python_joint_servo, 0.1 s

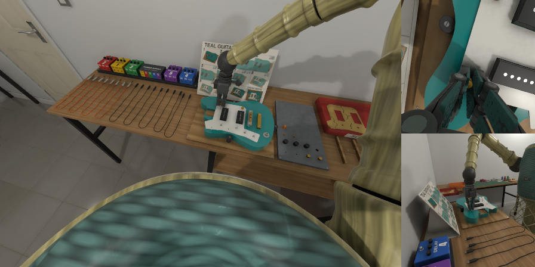R joints 127 11 33 101 -49 -45 150, 736 -35 79, 0 0 -100, -99 13 0, 8. Torso joints 649. Base. Head 7 55. Camera 122 8 636, 57 7 -82, 12 -99 0
arm.servo_j([2.216, 0.198, 0.585, 1.764, -0.858, -0.794, 2.624])
arm.gripper.move(0.008)
torso.move(0.649)
base.move(0.000, 0.000, 0.000)
head.move(0.119, 0.960)

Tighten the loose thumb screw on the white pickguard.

arm.servo_j([2.216, 0.201, 0.584, 1.764, -0.858, -0.795, 2.621])
arm.gripper.move(0.018)
head.move(0.119, 0.959)
